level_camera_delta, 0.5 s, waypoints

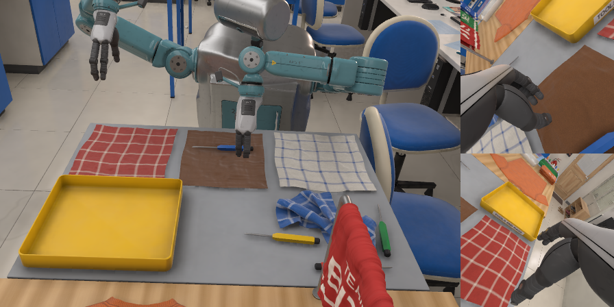R -298 453 1052, 0 100 0, -13 0 -99, 96, tips 15 -12 123, 21 106 124, 4 106 125. L 59 611 933, 0 98 17, 2 -17 98, 29, tips 15 -25 124, 21 -69 126, 4 -69 125. Base. Camera 685, 3 56 83, 100 -5 0

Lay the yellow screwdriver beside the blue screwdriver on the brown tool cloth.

R500500500 L574497314483506501501t500500500i500501499m500500500 B500500500
